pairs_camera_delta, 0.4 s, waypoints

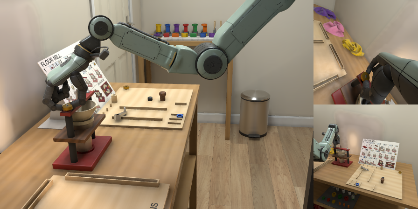R -265 16 1076, 3 93 36, -95 14 -27, 9, tips 19 37 128, 25 75 129, 8 54 76, -13 52 67. Base. Camera 582, -3 -93 -36

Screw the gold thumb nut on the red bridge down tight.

position x=+1 y=+0 z=-2 rotation rx=+0.3 ry=+0.4 rz=+0.1 grip=-9 thumb thumb_x=+2 thumb_y=+4 thumb_z=-1 index index_x=+1 index_y=-4 index_z=-1 middle middle_x=+0 middle_y=+0 middle_z=+0 ring ring_x=+0 ring_y=+0 ring_z=+0 | base forward=+0 left=+0 turn_left=+0.0
